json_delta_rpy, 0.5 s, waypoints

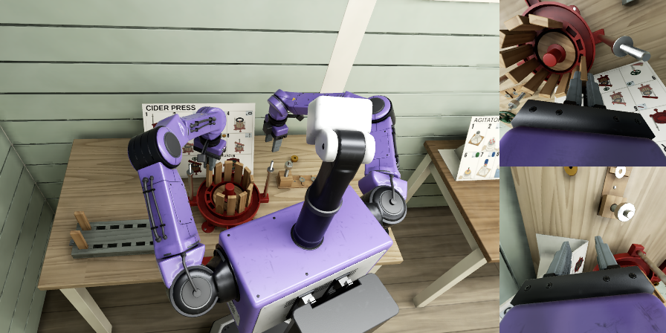R 580 -259 163, 0 0 -100, -100 0 0, 45. L 528 22 222, 0 1 -100, 76 65 0, 11. Base. Camera -198 320 1198, 53 -34 -78, -43 -90 9

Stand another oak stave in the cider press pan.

{"right": {"position": {"x": 0.3, "y": 0.5, "z": -0.1}}, "left": {"position": {"x": -3.2, "y": -4.9, "z": -16.7}, "rotation": {"roll": -0.3, "pitch": 0.0, "yaw": -0.1}, "grip": 0.00}}
